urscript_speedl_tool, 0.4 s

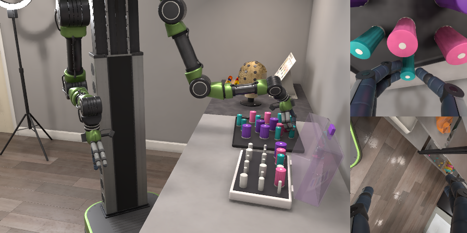R -301 603 1154, 21 87 -45, 37 -49 -79, 126, tips 0 -75 146, 12 74 147, -12 74 147. L 574 575 1499, 29 93 -24, 65 0 76, 23, tips 0 21 145, 12 -19 146, -12 -20 146. Base. Camera 636, 0 33 94, 100 0 0

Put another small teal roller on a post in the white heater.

speedl(in_tool([0.000, 0.000, 0.000, 0.00, 0.00, 0.00]), a=5) # right
rq_move(0) # right
set_thumb([0.000, 0.000, 0.000]) # right
set_index([0.000, 0.000, 0.000]) # right
set_middle([0.000, 0.000, 0.000]) # right
speedl(in_tool([-0.035, -0.043, -0.048, 0.03, 0.00, 0.06]), a=5) # left
rq_move(245) # left
set_thumb([0.000, -0.002, 0.003]) # left
set_index([0.000, 0.004, 0.001]) # left
set_middle([0.000, 0.005, 0.000]) # left
set_base([0.000, 0.000, 0.000])
